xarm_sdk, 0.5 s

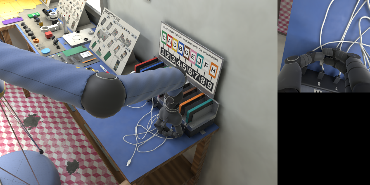R 727 -627 4, 1 4 -100, -31 95 3, 0, tips 0 -10 159, 15 5 160, -15 11 161. Base. Camera 107 -1206 1001, 45 60 -66, 81 -59 1
arm.set_servo_cartesian([726.7, -626.6, 3.8, 178.2, 1.4, -161.8])
arm.set_gripper_position(0)
arm.move_thumb(0.0, -9.9, 159.2)
arm.move_index(15.2, 4.6, 160.0)
arm.move_middle(-15.2, 10.7, 160.5)
base.move(0.0, 0.0, 0.0)

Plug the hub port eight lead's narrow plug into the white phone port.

arm.set_servo_cartesian([710.9, -627.3, 3.5, 178.1, 1.5, -159.5])
arm.set_gripper_position(2)
arm.move_thumb(0.0, -6.8, 157.0)
arm.move_index(15.2, 2.7, 158.8)
arm.move_middle(-15.2, 7.5, 158.6)
